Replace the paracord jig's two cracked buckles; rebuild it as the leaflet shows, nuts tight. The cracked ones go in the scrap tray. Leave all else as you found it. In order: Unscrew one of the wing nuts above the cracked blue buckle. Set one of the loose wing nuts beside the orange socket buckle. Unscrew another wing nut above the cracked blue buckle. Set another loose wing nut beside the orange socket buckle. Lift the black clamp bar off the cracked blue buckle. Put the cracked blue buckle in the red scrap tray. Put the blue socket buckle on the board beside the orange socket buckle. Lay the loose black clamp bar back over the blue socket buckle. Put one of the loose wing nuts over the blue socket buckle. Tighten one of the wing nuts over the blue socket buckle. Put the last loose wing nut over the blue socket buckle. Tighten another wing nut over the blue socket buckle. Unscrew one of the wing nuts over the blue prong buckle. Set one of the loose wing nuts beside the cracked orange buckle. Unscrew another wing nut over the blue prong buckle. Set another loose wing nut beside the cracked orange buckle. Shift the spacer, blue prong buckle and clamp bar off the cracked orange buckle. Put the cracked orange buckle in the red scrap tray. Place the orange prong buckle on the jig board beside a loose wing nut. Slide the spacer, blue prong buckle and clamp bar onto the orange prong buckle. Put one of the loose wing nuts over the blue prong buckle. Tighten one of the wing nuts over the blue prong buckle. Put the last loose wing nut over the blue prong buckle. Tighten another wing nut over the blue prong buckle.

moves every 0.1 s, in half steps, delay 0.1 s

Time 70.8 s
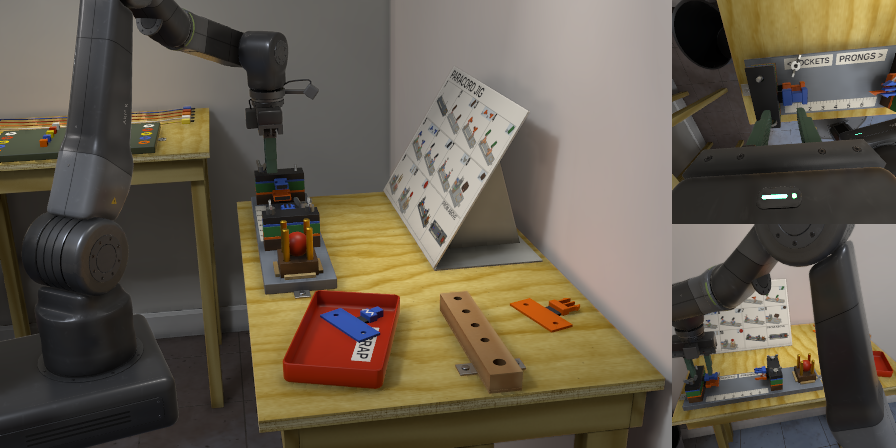C521 R463617640500600500515500401036e414517575

R449498501
R454498519
R479500532
R505500537
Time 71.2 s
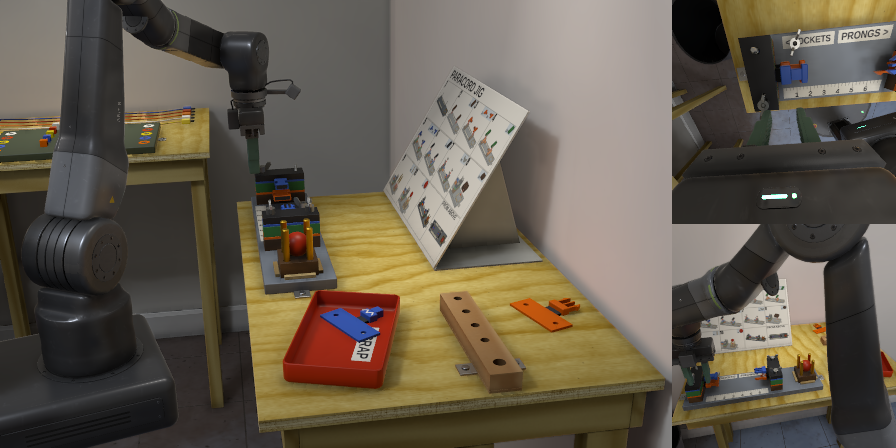C521 R454617641500600500515500401035e410515572

R521500527
R524500509
hold
R507498499
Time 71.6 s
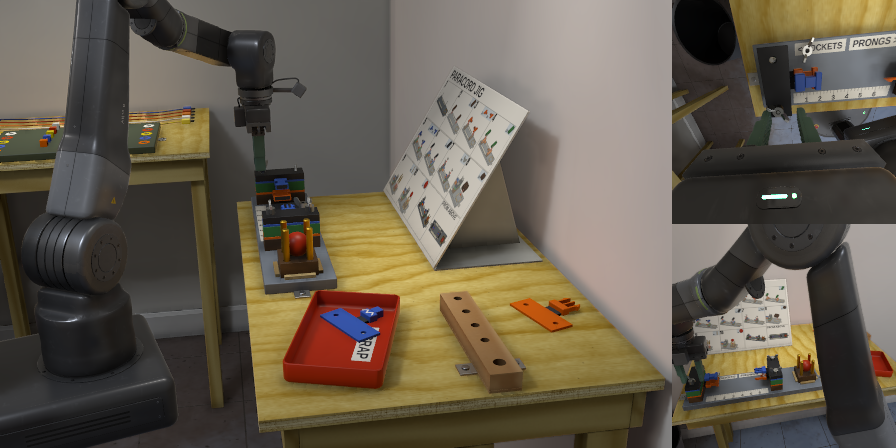C521 R457617646500600499515499401036e412517577

hold
hold
R517498501
R531498499
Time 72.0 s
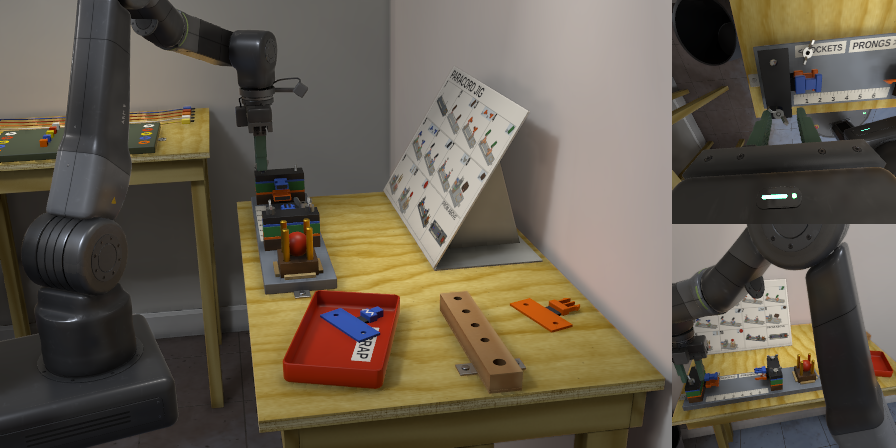C521 R458617646500600500515500401036e412518577

R531500477
R518498456
R491498456
R464498468
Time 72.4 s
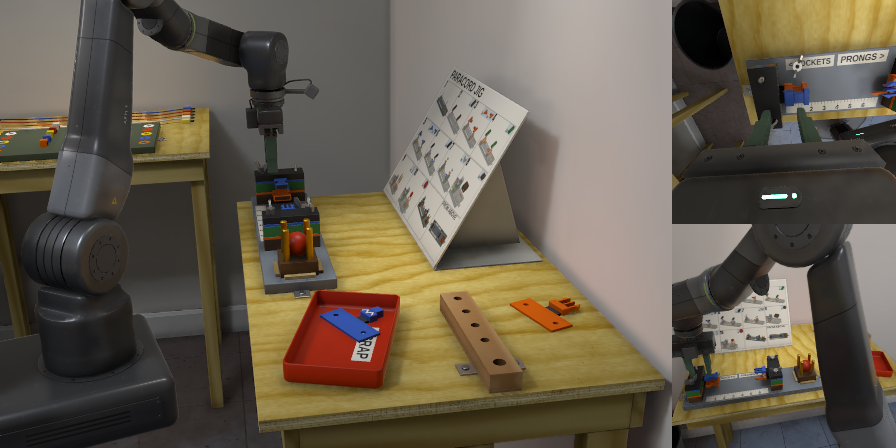C521 R463617641500600500515500401036e414517576

R448498489
R448498507
R472500531
R502500545
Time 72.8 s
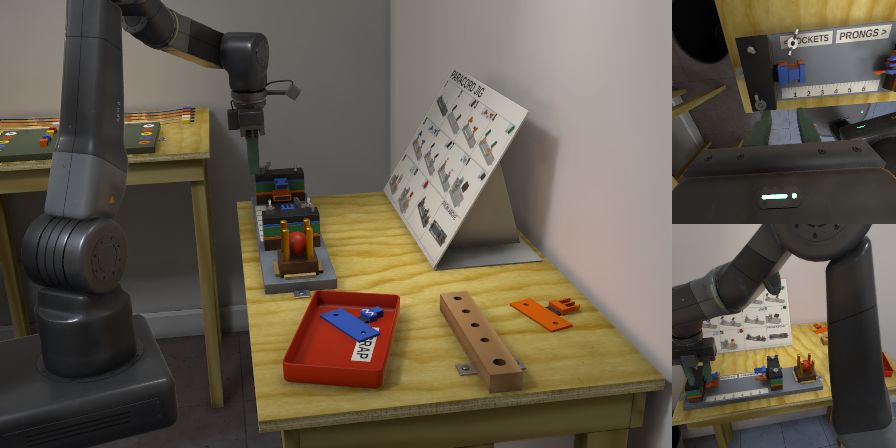C521 R454617640500600500515500401035e409515571

R527500537
R543500516
R548500487
R536500466
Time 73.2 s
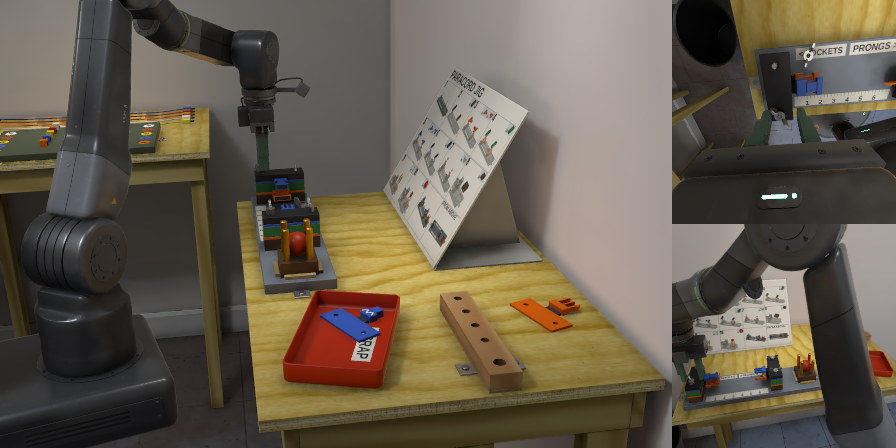C521 R460617646500600500515500401036e412518578

R506498459
R476498461
R455498473
R450498490
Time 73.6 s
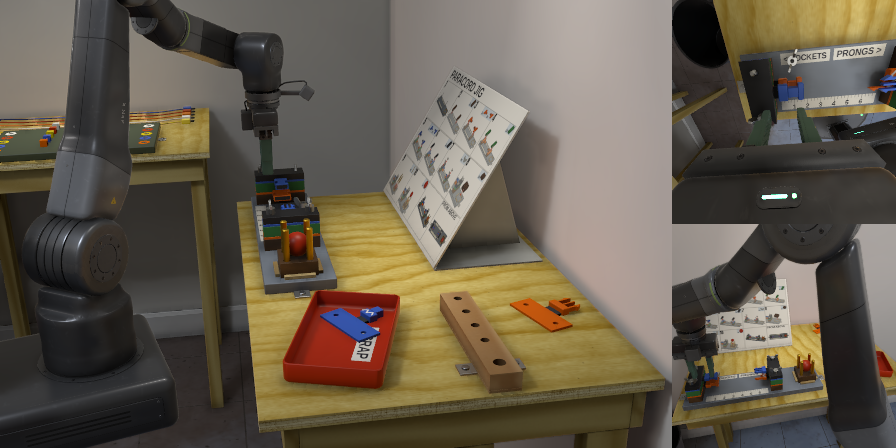C521 R460617639500600500515500401037e412516573

R460500519
R484500543
R512500541
R538500524
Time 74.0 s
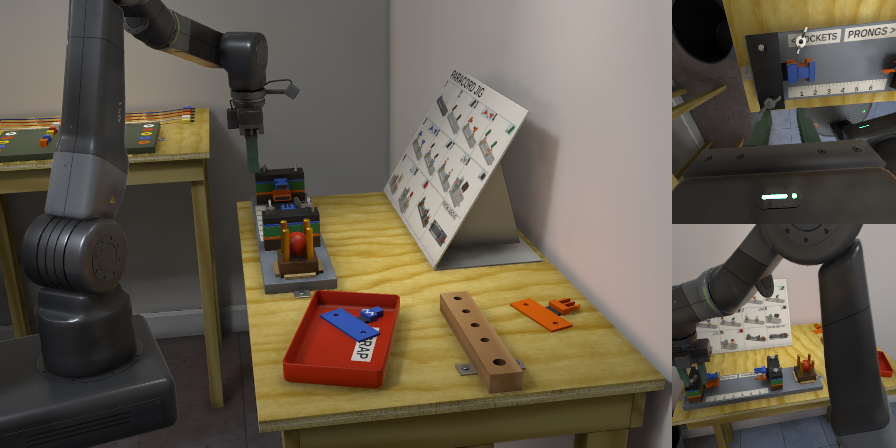C521 R454617644500600499515499401036e410516574

R550500501
R547500484
R524498467
R501498459
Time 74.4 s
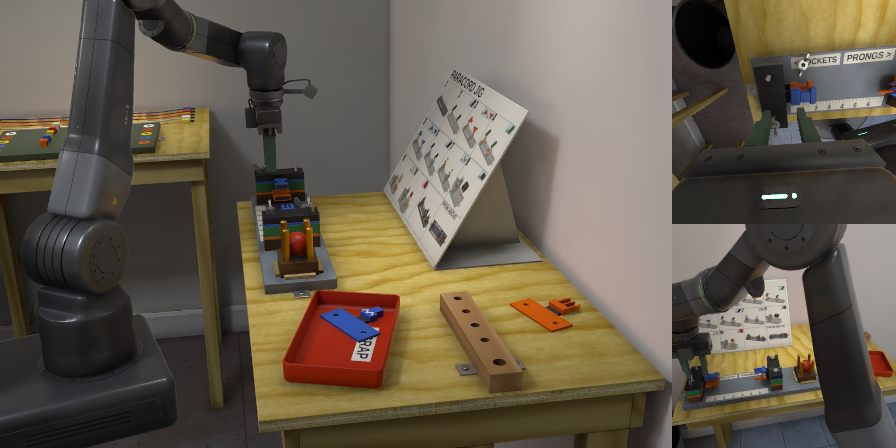C521 R463618644500600500515500401037e414518577

R486498467
R477498483
R484498493
R492498494
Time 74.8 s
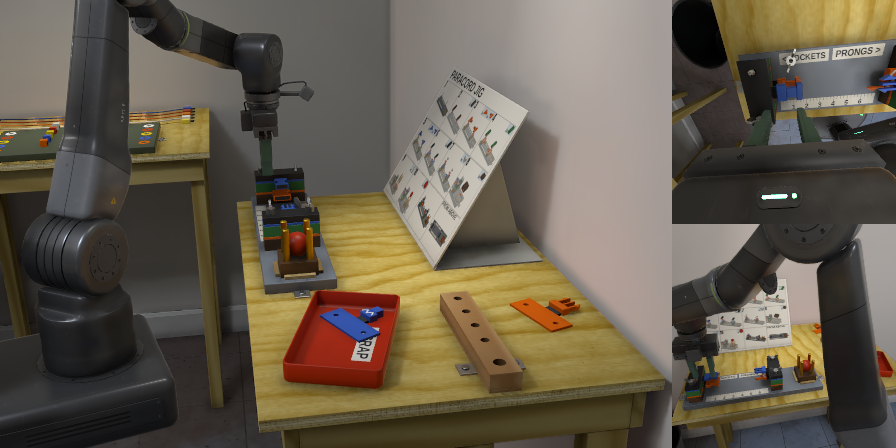C521 R461618639500600500515500401037e412516573

hold
hold
R494488495
R492478498499494502500
R490476517499478502500
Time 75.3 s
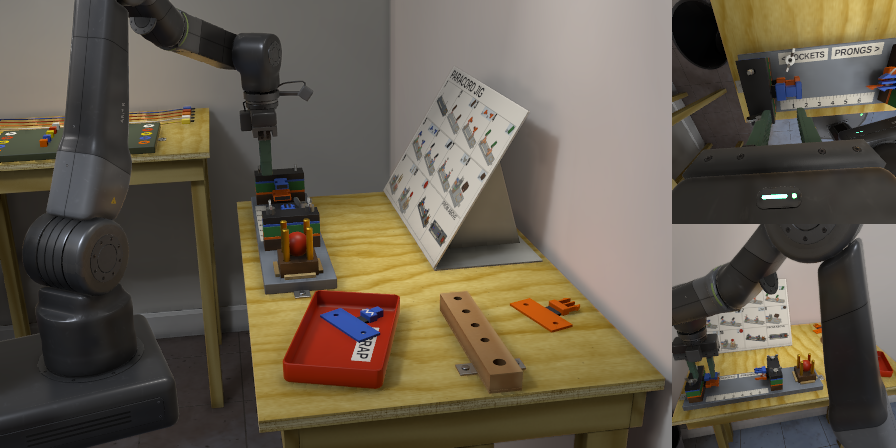C521 R461617639501600500514500401036e412516572

R488482536501462503500
R488498541502456501500
R490508535500460500500
R493518519500476500500
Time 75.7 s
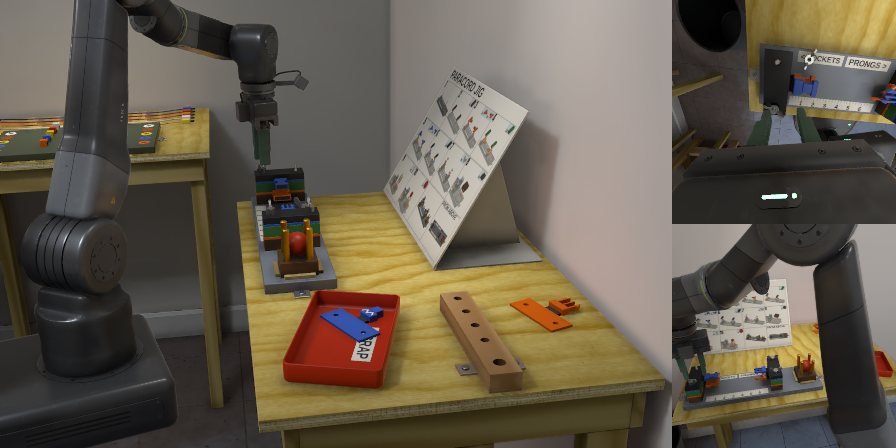C521 R458614645500600500537500407036e411517575

R497528505
R499522497
R499514497500500500464
R499506497
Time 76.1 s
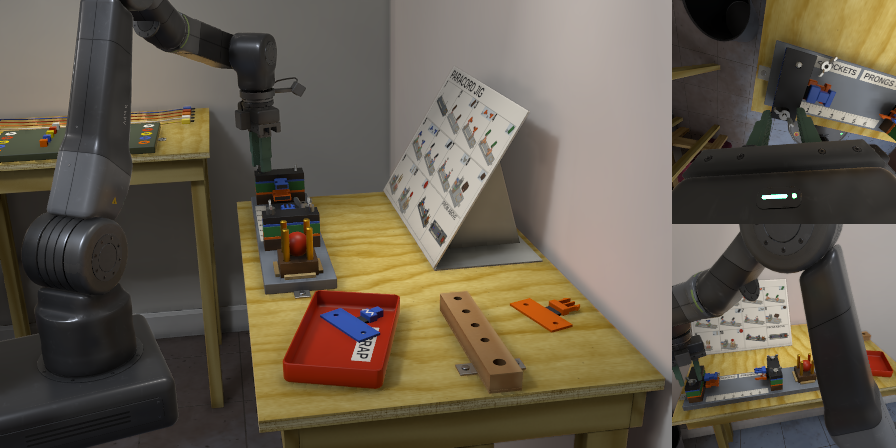C521 R457619648500600500547500412036e412519579

R499502497
hold
hold
hold
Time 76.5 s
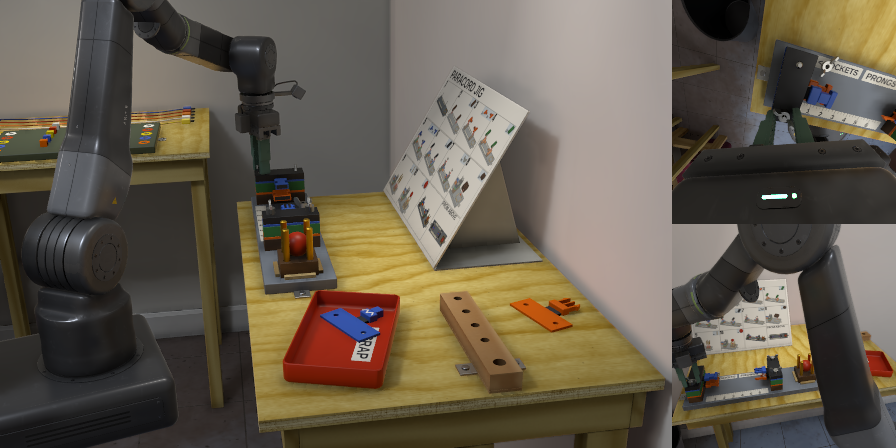C521 R457620648500600499547499412016e413519580

hold
hold
R501498498500538500500
R501498498500574500500
R501498498500588500500
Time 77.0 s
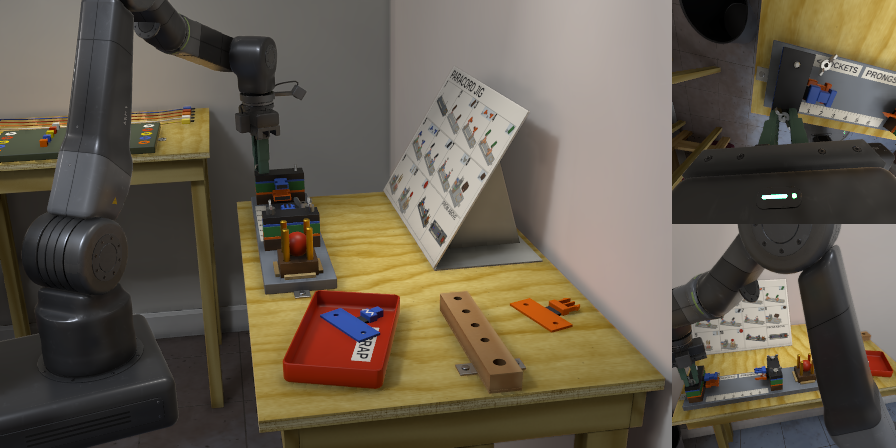C521 R458620648500600500537500407014e413519580

R501498498500590500500
R499498497500590500500
R499498497500590500500
R499498497500592500500
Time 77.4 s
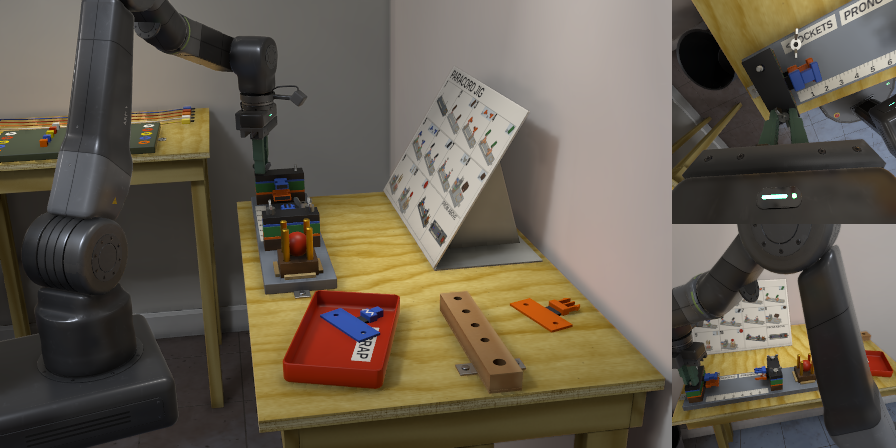C521 R457620648500600500474500404014e413519580

R499498497500594500500
R499498497500596500500
R499498497500590500500
R499498497500560500500
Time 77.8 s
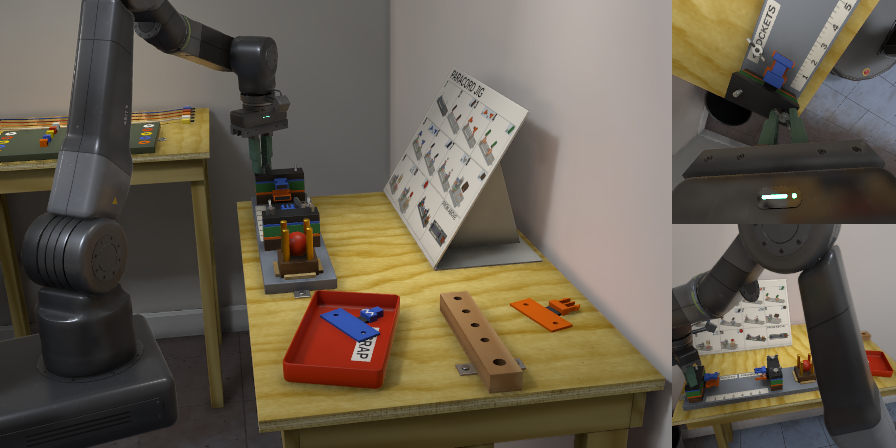C521 R458620648500600500420500439015e413519579

hold
hold
hold
R499498497500510500511
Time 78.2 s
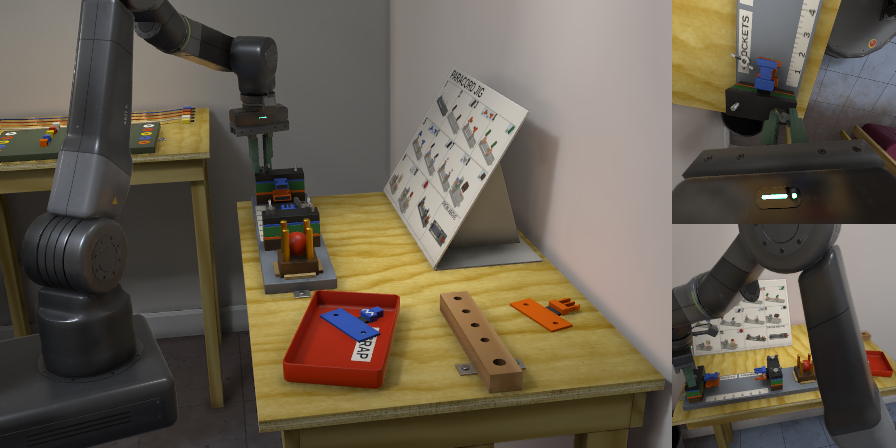C521 R458620648500600500409500458015e413519579

R499498497500510500500
hold
hold
hold
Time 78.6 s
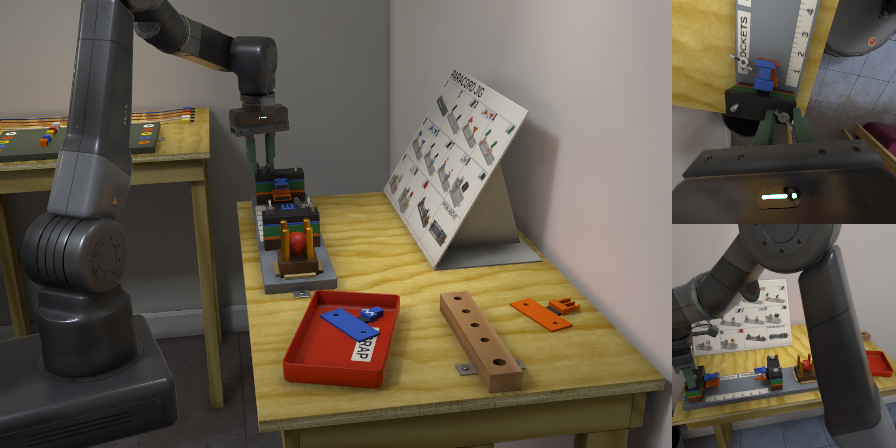C521 R457620648500600500408500460026e413519579

hold
R501492498
R501478498
R502468496500494500500
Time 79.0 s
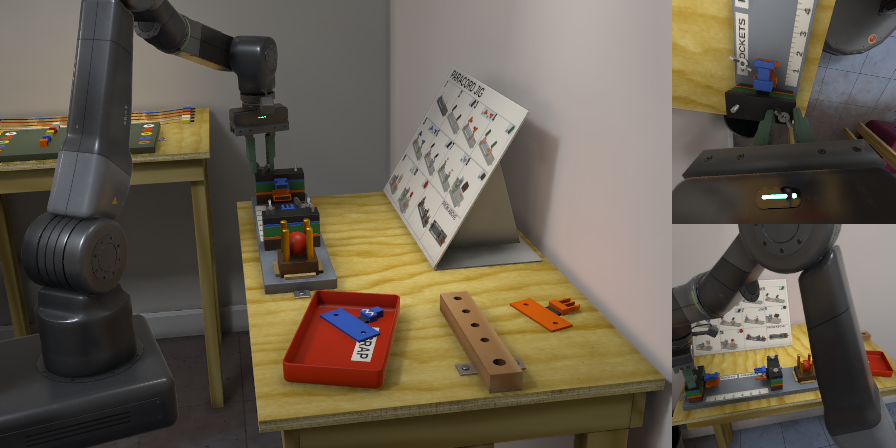C521 R458620648500600500407500462026e413519579

R505466494500480500500
R518472489500462500500
R536482479500440500500
R548492472500422500500
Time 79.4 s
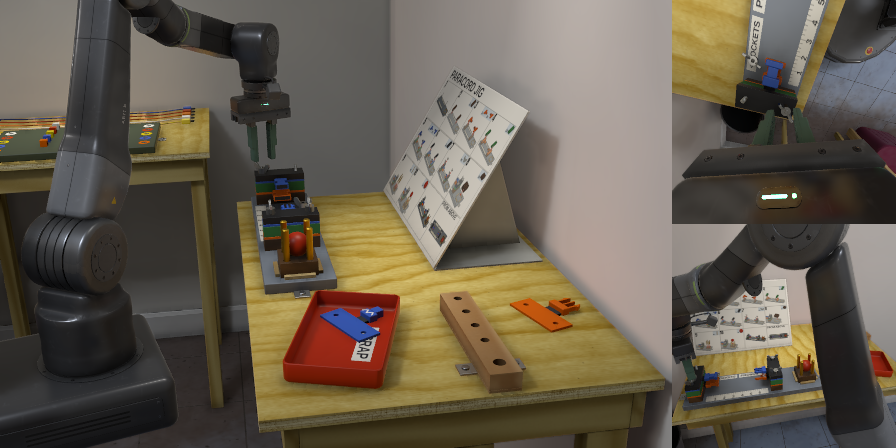C521 R459613647500600500415500448026e412518577

R553496471500412500500
R553500471500408500500
R553506471500410500500
R545516474500418500500
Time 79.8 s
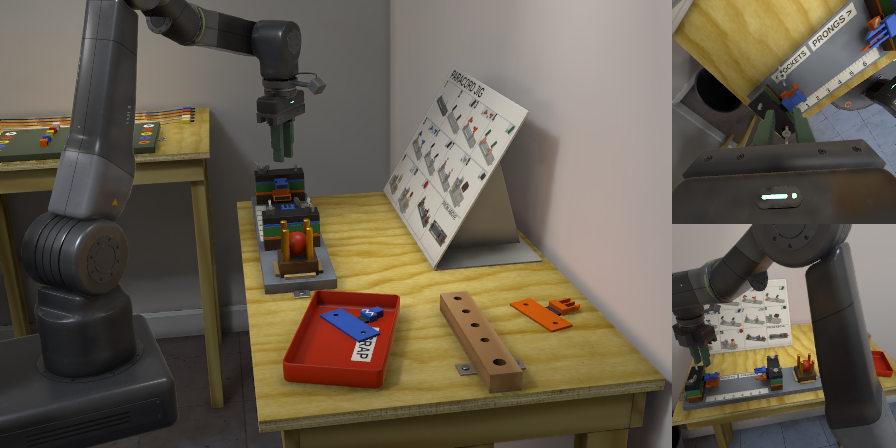C521 R471612641500600500463500407026e417518576

R531528481500432500500
R517544488501454498500
R507562494501478498500
R501562498
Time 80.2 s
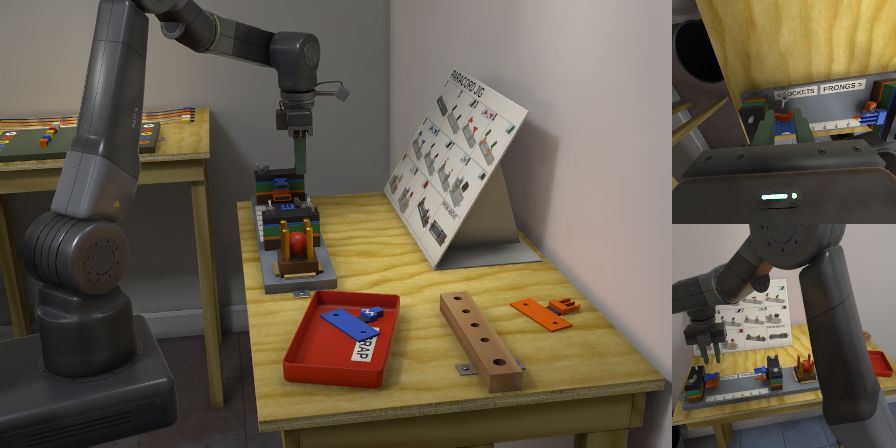C521 R478619638500600500513500401026e421520577

R499546497
R497524497
R499508497
R498500499
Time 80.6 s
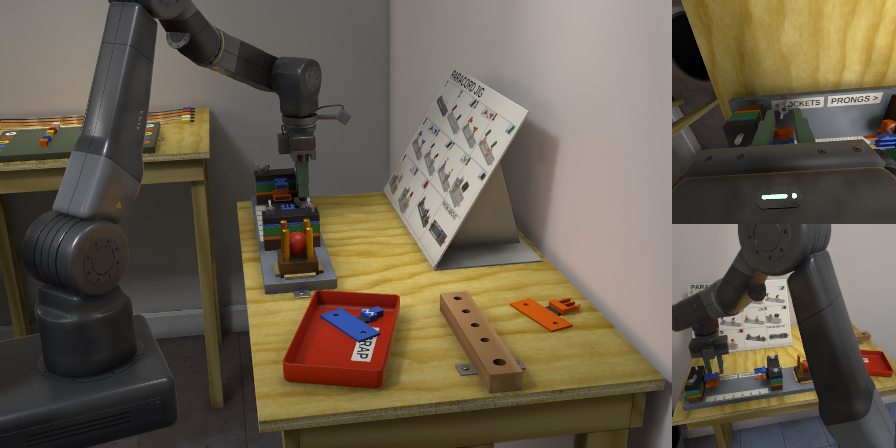C521 R478630637500600500515500401026e424522581

hold
hold
R499510497
R499522497
R499526497
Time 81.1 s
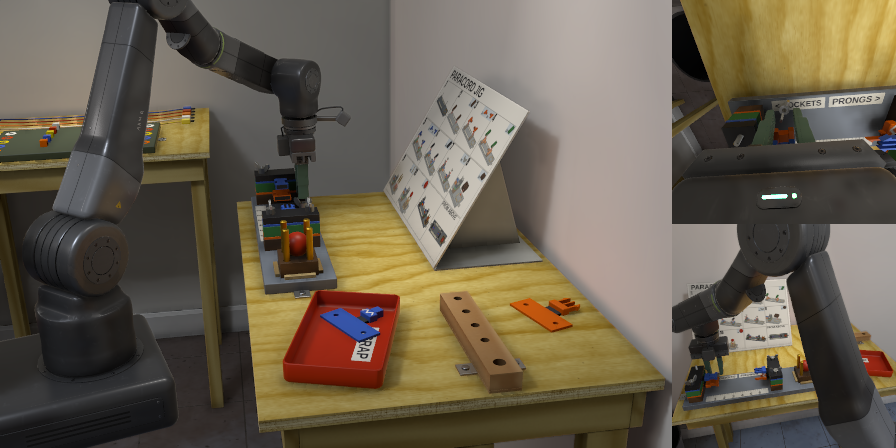C521 R478631638500600500515500401026e424522582

R499522497
R499514497
hold
hold
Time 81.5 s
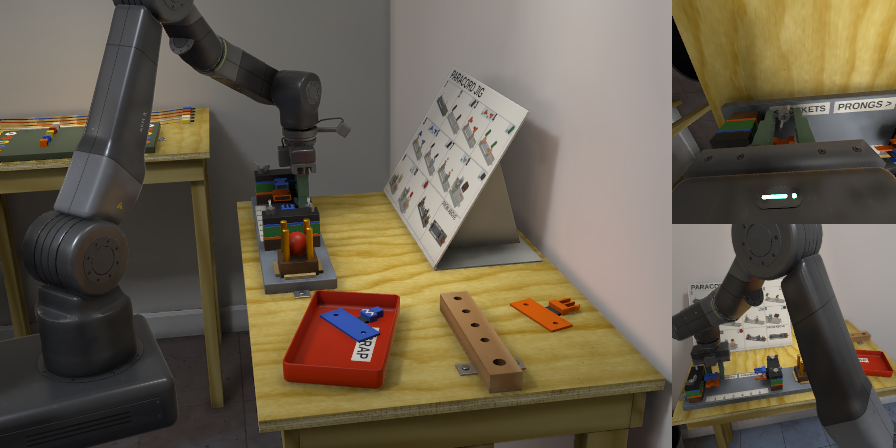C521 R478636637500600500515500401026e425524584

R500498500500500500474
hold
R499498497
hold
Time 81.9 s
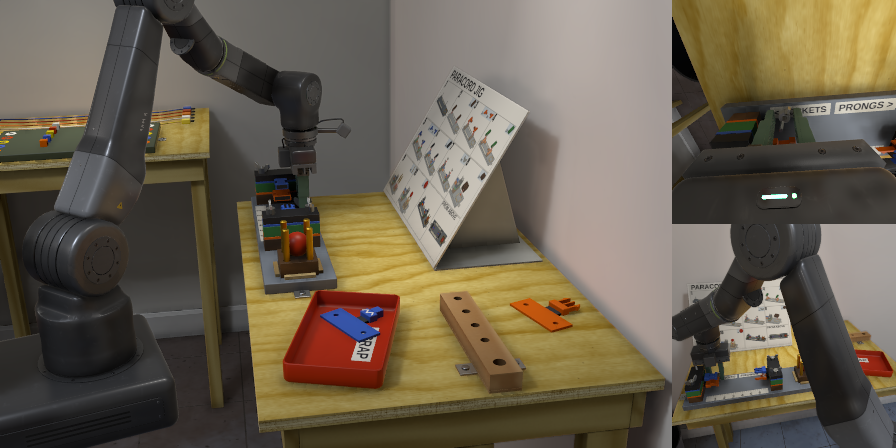C521 R478636638500600500515500401026e425524584

hold
hold
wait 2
R498484499
R498468499
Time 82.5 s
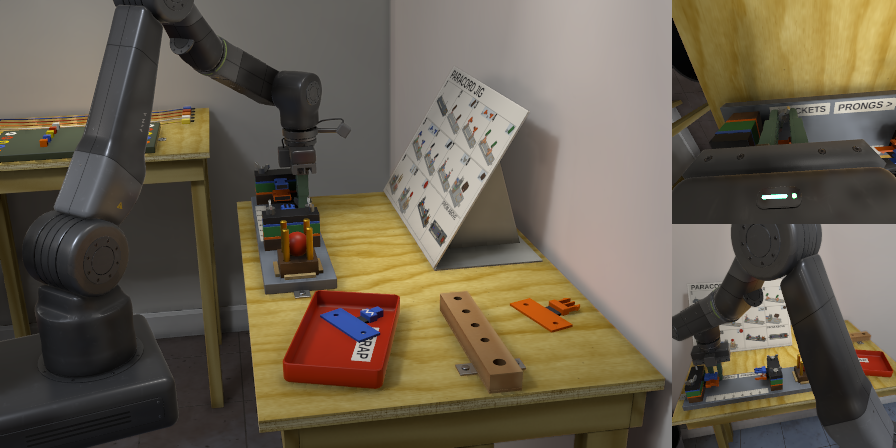C521 R478636637500600500515500401014e425524584

R499448497
R499432497
R499424497500496500500
R498430504500490500500
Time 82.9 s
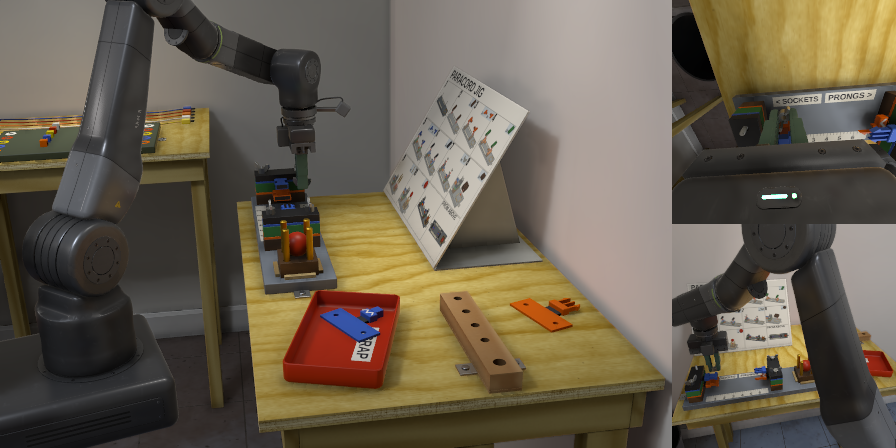C521 R478623638500600500516500401014e422521580

R494446517500480500500
R489466533500468500500
R485486548500460500500
R481500555500460500500
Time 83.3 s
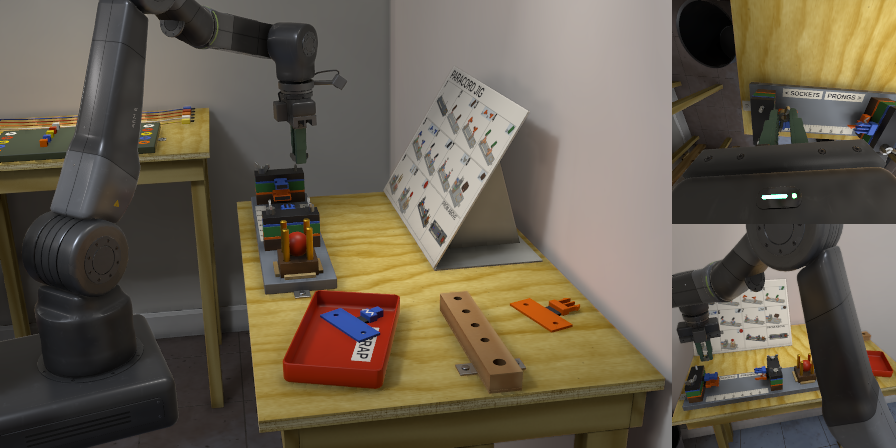C521 R477613643500600500534500406014e420520578

R486510540500470500500
R493514519500480500500
R498510504502488501500
hold
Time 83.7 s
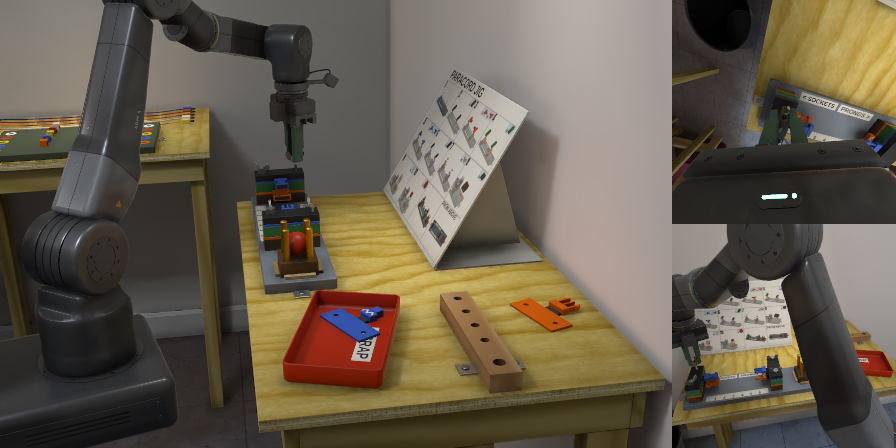C521 R475616651500600499553499415014e421523584

hold
hold
R499502497
R499504497
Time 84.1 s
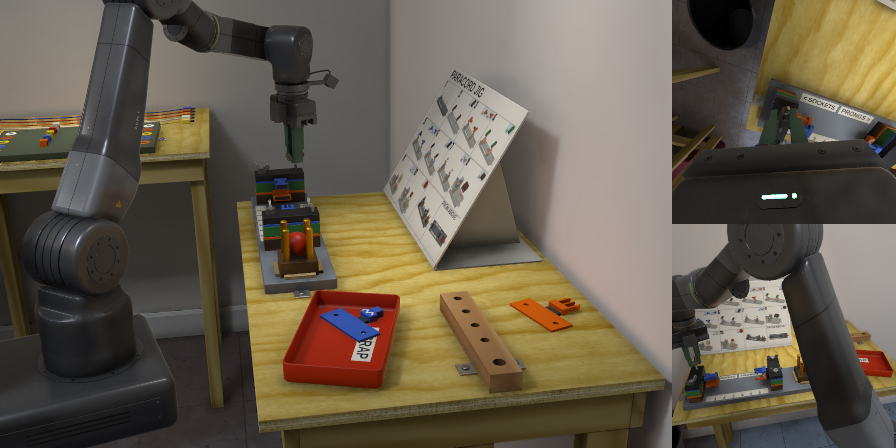C521 R475616651500600500554500416014e421523584

R499508497
R499510497
R499510497
R499510497
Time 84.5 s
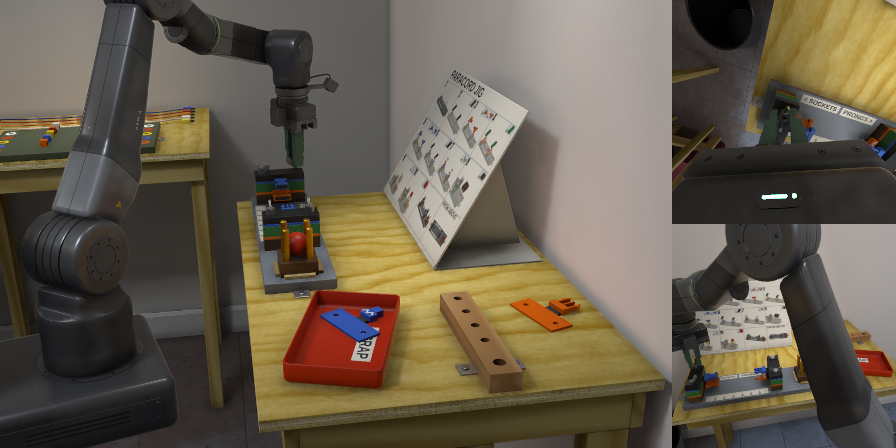C521 R475618651500600500554500416014e421523585

hold
hold
R499500497500546500500
R499502497500586500522
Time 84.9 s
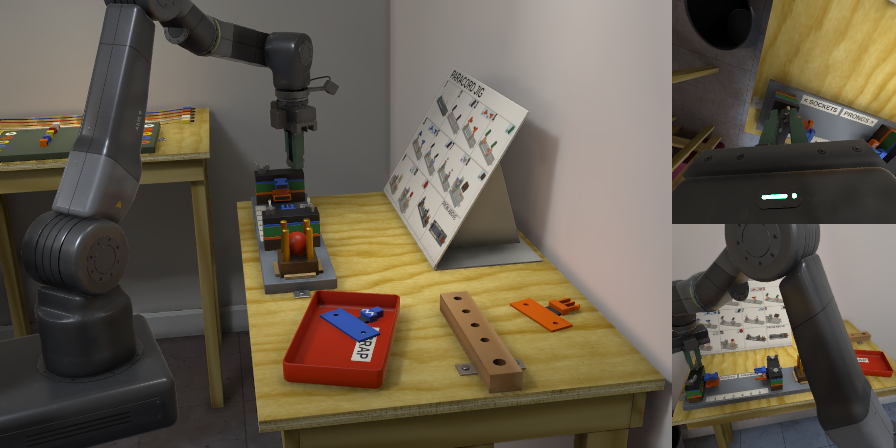C521 R475619651500600500550500413014e421523585

R499502497500562500500
R499500497500522500500
hold
hold
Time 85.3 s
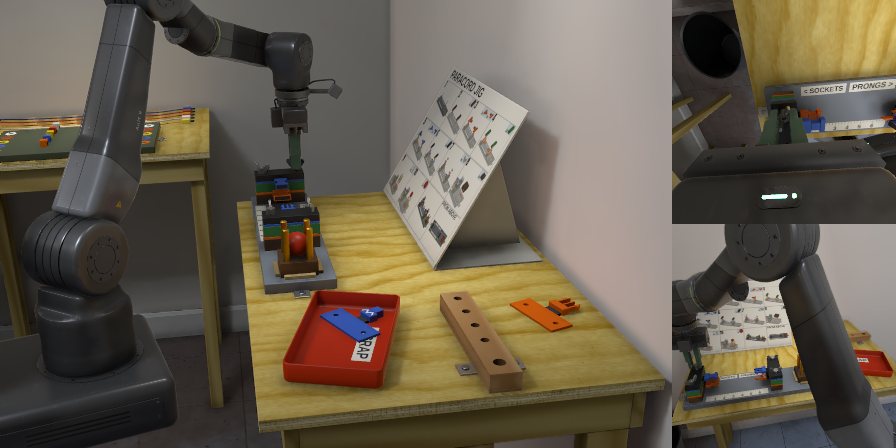C521 R475619651500600500514500401020e421523585

hold
hold
R502488490
R507480484
R521484488
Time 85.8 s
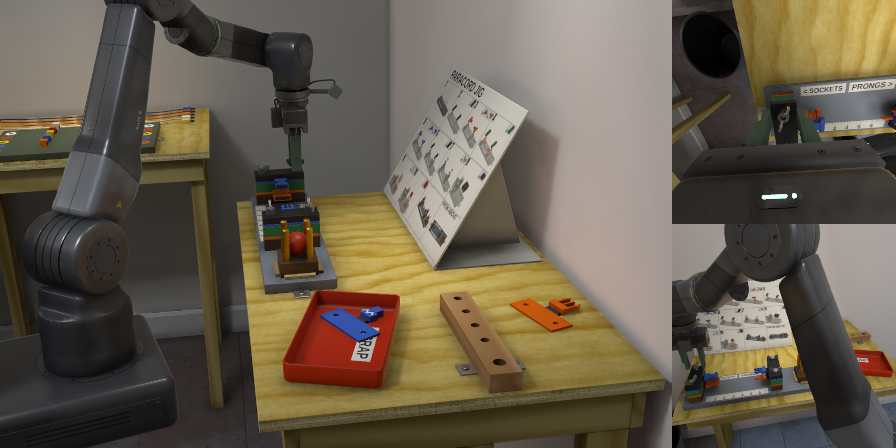C521 R475619650500600500515500401036e421523584

R531492490
R524498471
R506498452
R480496458
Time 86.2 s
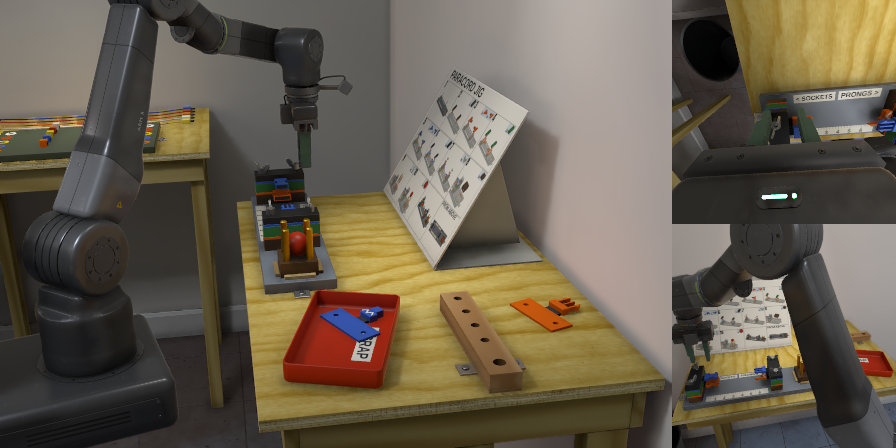C521 R480617646500600500515500401036e423523583

R459498475
R449498501
R455498521
R485498537
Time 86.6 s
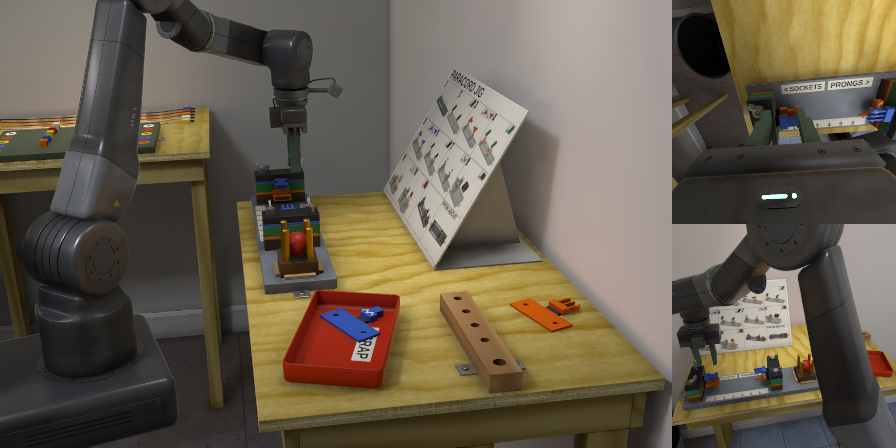C521 R473617642500600500514500401036e419519578

R515500540
R538500528
R549500507
R541500477
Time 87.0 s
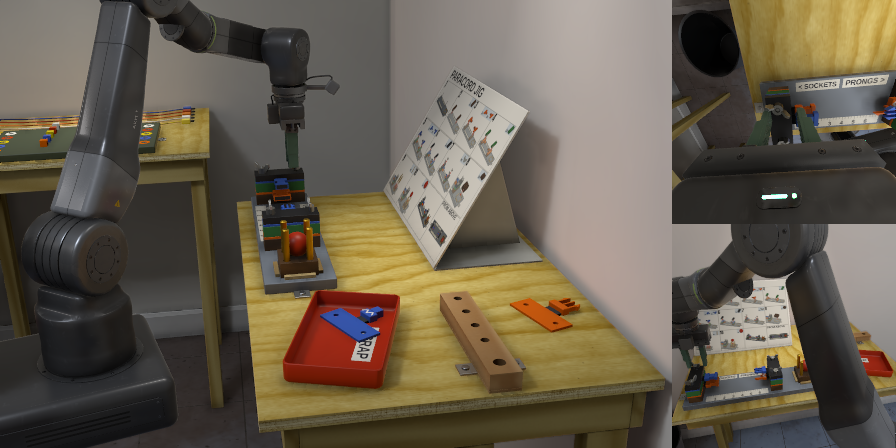C521 R476617649500600499515499401036e422523584

R519498454
R488498455
R461498469
R448498494
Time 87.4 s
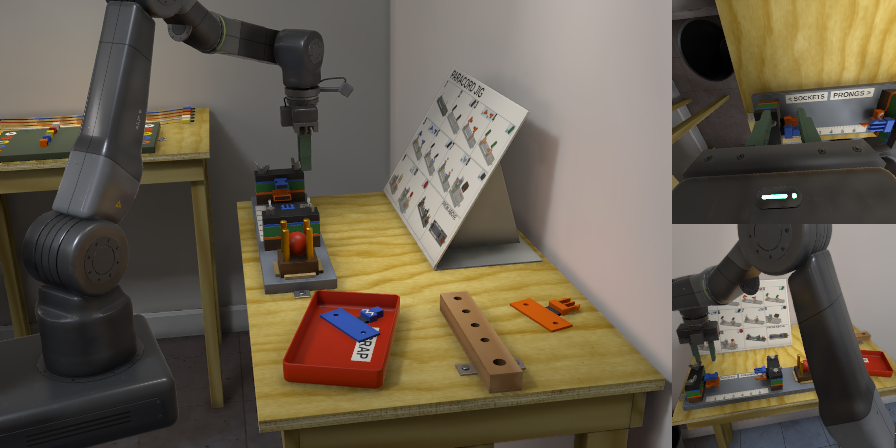C521 R478617642500600500514500401037e420520578

R451498515
R479500532
R509500542
R533500533
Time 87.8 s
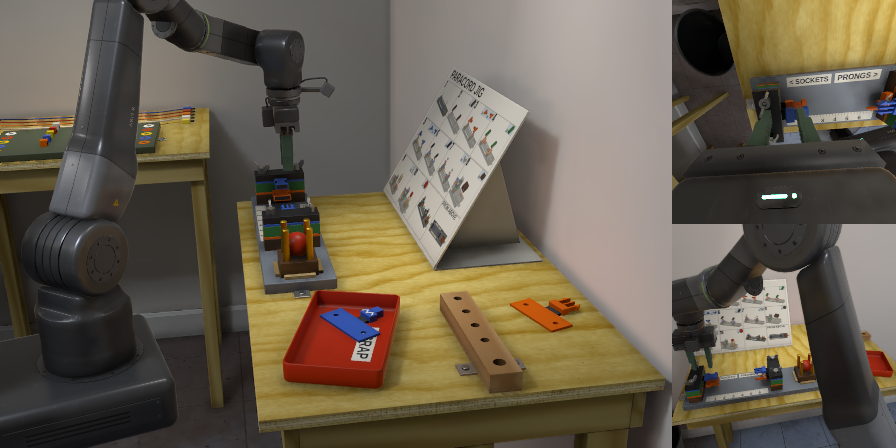C521 R471617645500600499514499401035e418520580

R547500513
R546500481
R528498458
R494498455
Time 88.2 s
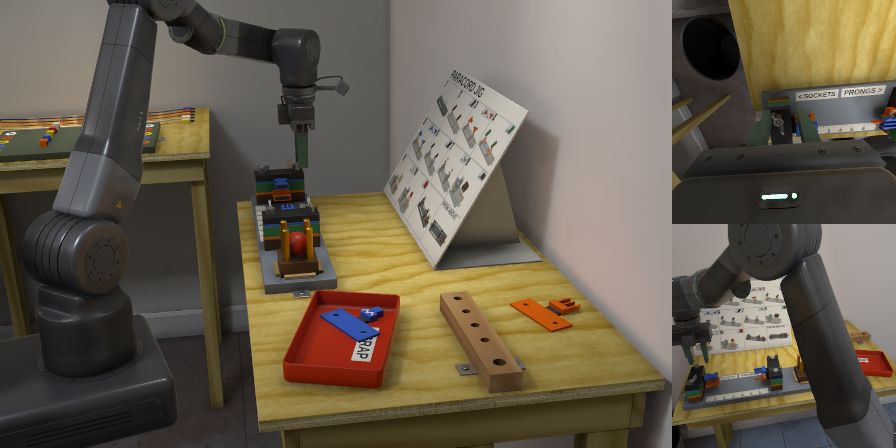C521 R479617648500600499515499401036e423523584

R466498464
R449498486
R447498504
R471498531
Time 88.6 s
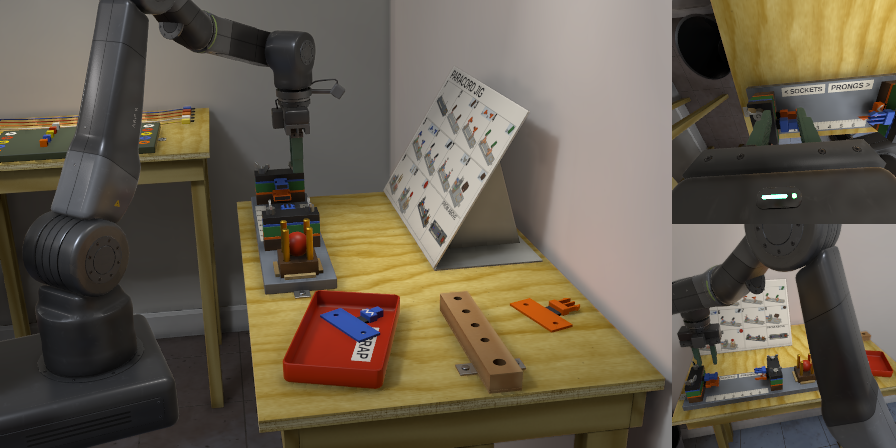C521 R475617641500600500514500401036e419519578

R502498545
R529500537
R543500516
R546500486
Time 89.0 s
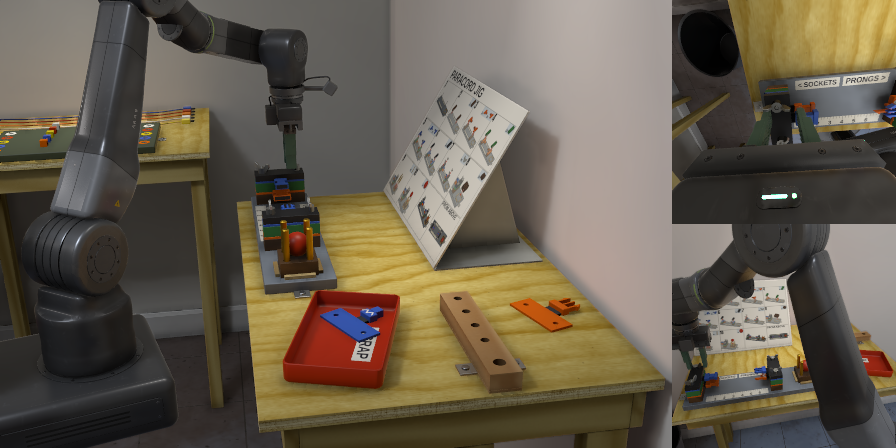C521 R473617649500600499515499401036e420522583

R535500463
R503498455
R472498461
R451498477
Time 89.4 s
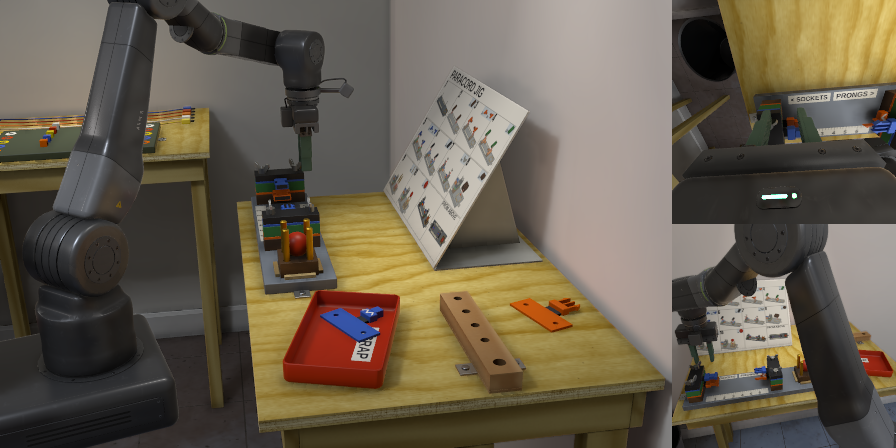C521 R480618644500600500515500401037e422522581

R446498497
R466498526
R494500546
R522502539
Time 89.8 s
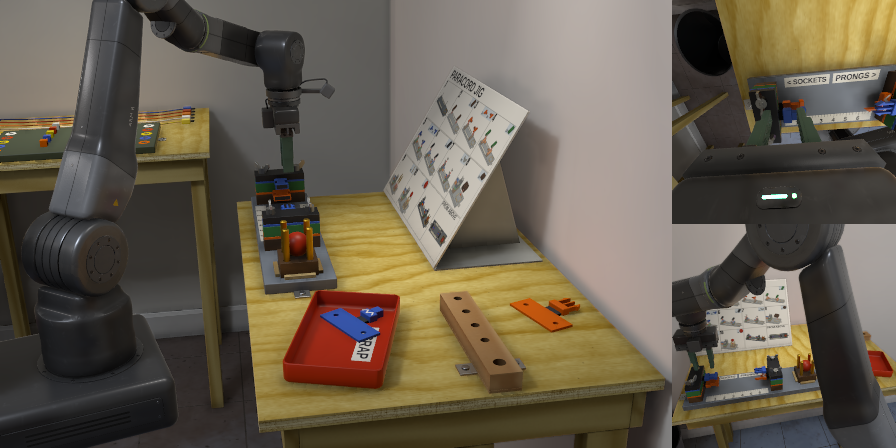C521 R471617643500600500515500401035e418520579

R542500519
R546498497
R540500481
R521498472
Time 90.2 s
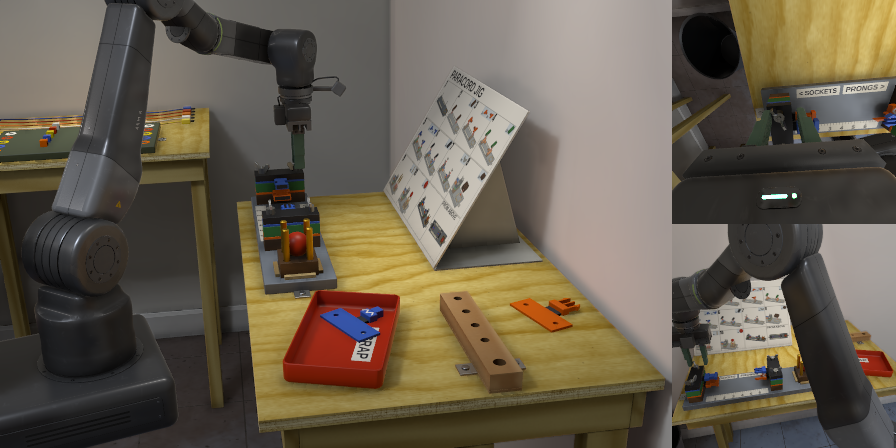C521 R478618649500600499515499401036e422523584

R507498470
R501498478
hold
hold
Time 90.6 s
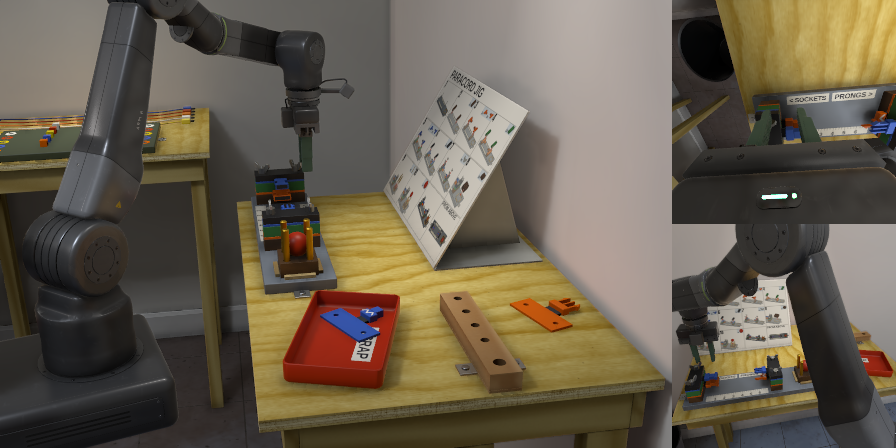C521 R480618644500600500515500401036e423522581

hold
R497488497500498500500
R497478497500492500500
R495478502500470500500
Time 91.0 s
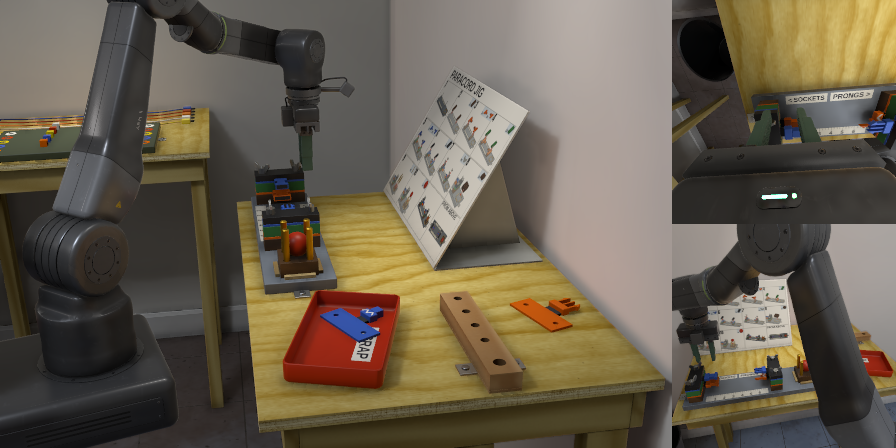C521 R480616644500600500516500401036e423522581

R492486507500444500500
R488492512500428500500
R488496512500418500500
R488498512500410500500
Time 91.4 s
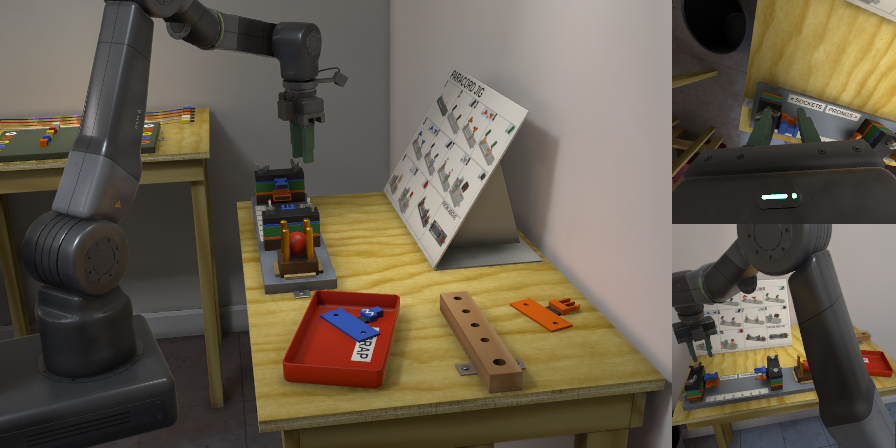C521 R479614646500600499557500418036e422521581

R488500512500406500500
R489500510500408500500
R489500510502414501500
R489502510502424501500
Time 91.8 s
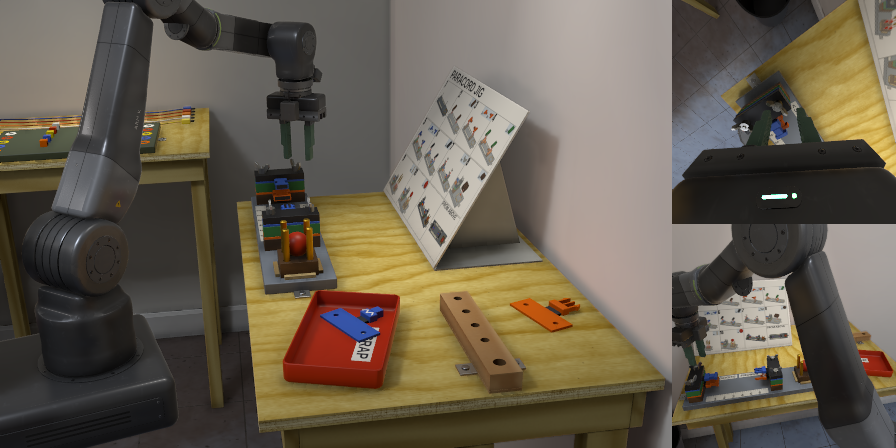C521 R476614649500600499597500474036e421522583

R490508508500436500500
R494518504500462500500
R498524499
R499522497
